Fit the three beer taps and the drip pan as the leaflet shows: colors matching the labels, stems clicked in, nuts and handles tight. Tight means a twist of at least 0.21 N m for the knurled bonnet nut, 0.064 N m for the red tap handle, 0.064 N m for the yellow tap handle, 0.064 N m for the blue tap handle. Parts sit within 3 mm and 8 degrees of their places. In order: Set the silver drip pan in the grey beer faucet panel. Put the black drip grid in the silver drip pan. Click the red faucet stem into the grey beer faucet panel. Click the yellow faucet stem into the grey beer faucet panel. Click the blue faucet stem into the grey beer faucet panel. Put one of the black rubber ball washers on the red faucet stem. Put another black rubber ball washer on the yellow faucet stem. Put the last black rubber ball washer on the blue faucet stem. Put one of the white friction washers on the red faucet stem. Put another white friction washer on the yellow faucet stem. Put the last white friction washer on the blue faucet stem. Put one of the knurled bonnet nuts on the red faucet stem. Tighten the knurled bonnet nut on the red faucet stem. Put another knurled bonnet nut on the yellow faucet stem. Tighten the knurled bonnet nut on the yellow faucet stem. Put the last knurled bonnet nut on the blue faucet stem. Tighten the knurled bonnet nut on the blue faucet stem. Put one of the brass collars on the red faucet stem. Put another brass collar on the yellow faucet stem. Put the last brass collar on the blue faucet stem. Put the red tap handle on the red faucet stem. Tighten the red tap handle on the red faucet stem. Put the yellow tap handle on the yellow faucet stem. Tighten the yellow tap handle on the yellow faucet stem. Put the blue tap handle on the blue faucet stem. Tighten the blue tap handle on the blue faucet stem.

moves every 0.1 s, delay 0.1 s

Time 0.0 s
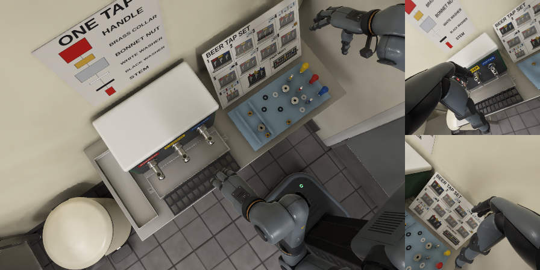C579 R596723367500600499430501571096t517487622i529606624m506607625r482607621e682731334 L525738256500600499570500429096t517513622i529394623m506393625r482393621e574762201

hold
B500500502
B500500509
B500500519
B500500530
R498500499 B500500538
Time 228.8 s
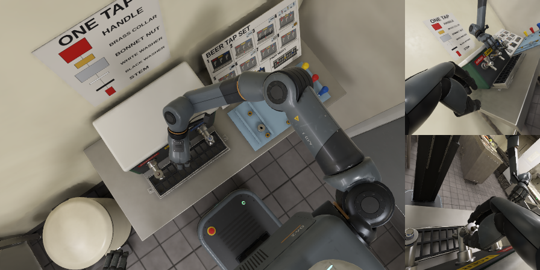C579 R486781286499600500504500400026t517525624i525568625m506567625r487540566e549679310 L435783198504585553494553415022t517473623i525434624m506434625r486434621e498724114

R500500500500518499500t501518495i499492498m500494497r500500497
R501500500499537500500t502520494i499491497m500493497
R501500499499549501500t502513497i500494499m500497499r500500497
R500499499500554501500t502514496i499493498m500496499r500500497
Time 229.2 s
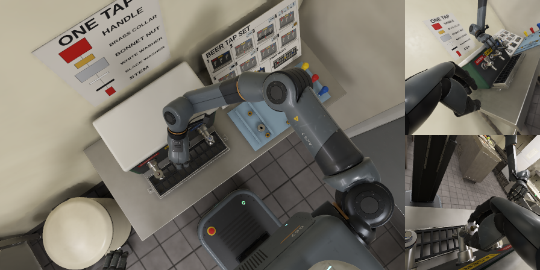C579 R486782286500600500485500401022t516527623i525567624m506565623r487541564e552678312 L435783198505585553494553415022t517473623i525434624m506434625r486434621e498724114

R500499498500556500500t503516496i499492498
R499499498499556501500t503518495i499490498m500494498r500500497
R499499498499556501500
R499499499500555501500i499491498m500495498r500501497
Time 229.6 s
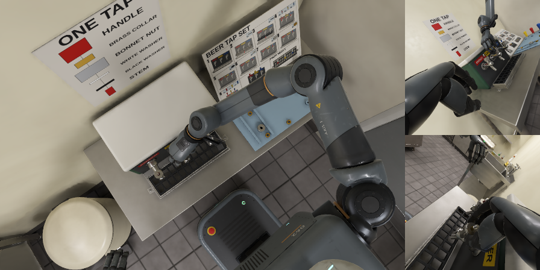C579 R486782286500600500417500444022t516527623i525567624m506564624r487541560e567674318 L436783199505585553494553415022t517473623i525434624m506434625r486434621e498724114

R498499499500555501500
R498499499500556501500
R498499499500556500500t504519494r500501499e483519495
R497499500501555500500e475520491
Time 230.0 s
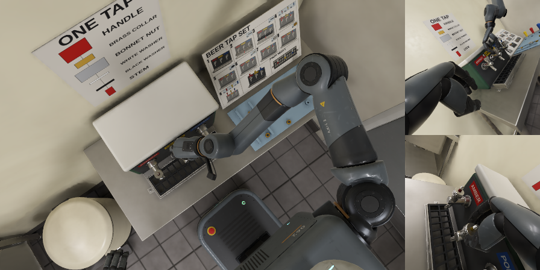C579 R486782286500600499403500525022t515526623i525566625m506564623r487541558e568677319 L436783198504585553494553415022t517473623i525434624m506434625r486434621e498724114

R497499500501555500500e471525487
R497499500501556500500e470527484
R497499500501556500500
R497499501501556500500e475531480
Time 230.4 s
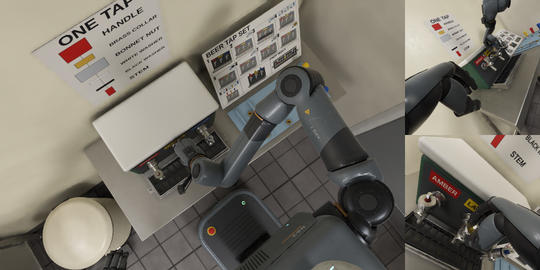C579 R486782286500600499453501588022t515526623i525566625m506564623r487542557e558687314 L436783198504585553494553415022t517473623i525434624m506434625r486434621e498724114

R497499501500554500500t504514497i499494498m500497499
R498499501501544500500t501505499i500498499m500499499e484521483 L500500501
R499499501501532500500t500499500i500501500m500501500
R499499501500518500500t500499500i500501500m500501500
